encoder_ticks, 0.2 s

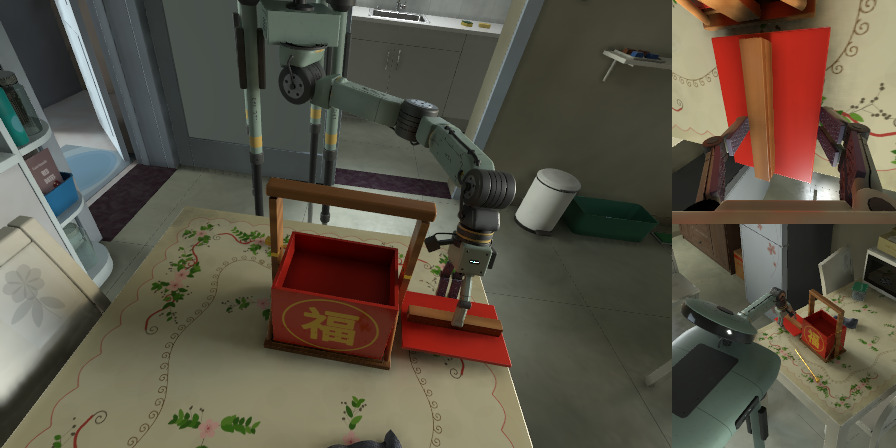R joints -50 87 83 63 -88 -76 -78, 917 179 807, 30 -13 -94, -87 38 -33, 86. Torso joints 610. Base. Camera 1245 -210 1346, -73 26 -63, 27 96 9
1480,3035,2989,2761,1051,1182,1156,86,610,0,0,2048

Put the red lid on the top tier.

1473,3070,2952,2767,1036,1138,1153,70,610,0,0,2048
